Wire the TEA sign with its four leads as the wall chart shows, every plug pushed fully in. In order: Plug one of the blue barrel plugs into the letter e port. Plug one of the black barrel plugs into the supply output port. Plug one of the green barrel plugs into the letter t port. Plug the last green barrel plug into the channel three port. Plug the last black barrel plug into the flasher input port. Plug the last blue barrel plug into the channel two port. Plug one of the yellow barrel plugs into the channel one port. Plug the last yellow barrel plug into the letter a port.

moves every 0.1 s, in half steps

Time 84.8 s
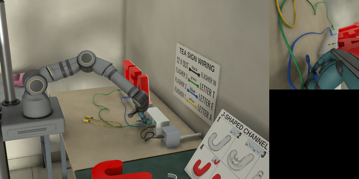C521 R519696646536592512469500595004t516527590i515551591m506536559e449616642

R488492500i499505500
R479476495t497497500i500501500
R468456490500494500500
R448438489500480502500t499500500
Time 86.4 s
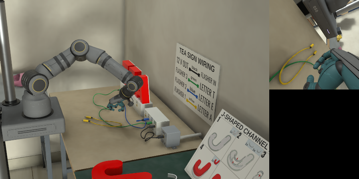C521 R482684648505594534401501513010t515523591i515555592m505536562e438605652

R427502512496416503500
R427502512496416501500
R425502512498414500500e440478548
R425502512498414498500
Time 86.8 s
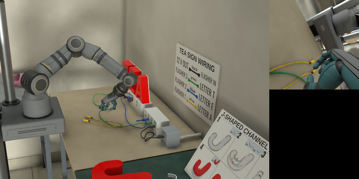C521 R470685650490594532405501470010t515523591i515555592m505536562e431602658

R425502514498414498500
R425502514496416499500
R425504514496416499500e409478542
R425506514496416499500e396490552
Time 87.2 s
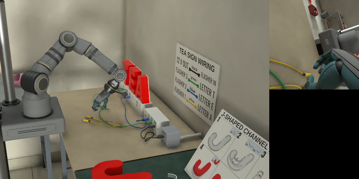C521 R458685652479595524427501432010t515523591i515555592m505536562e420597664

R427510514498416498500e383506560
R431518513498422498500e383518558
R439528510498432498500e390528553
R457536508498452498500e417538545
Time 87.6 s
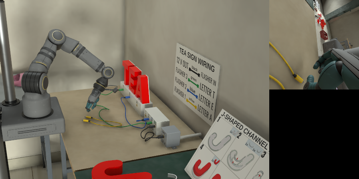C521 R449687654473595514457501410010t515523591i515555592m505536562e403599673

R472540504498470500500e450538535
R488532502500484500500
hold
R500508498
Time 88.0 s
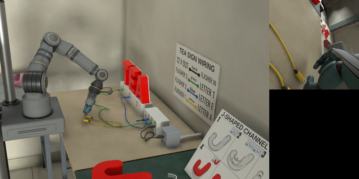C521 R444693655471596508474500403010t515523591i515555592m505536562e396603678

R500502498500500500500
hold
hold
R504508497500500502500
R508520497501498504500
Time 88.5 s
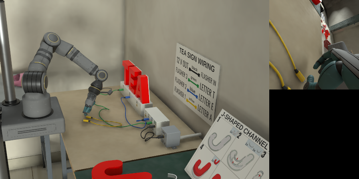C521 R444693655471596508474500403010t515523591i515555592m505536562e396604678

R511534494501498508500
R513544494503496510500
R511548494
R510548497503498506500
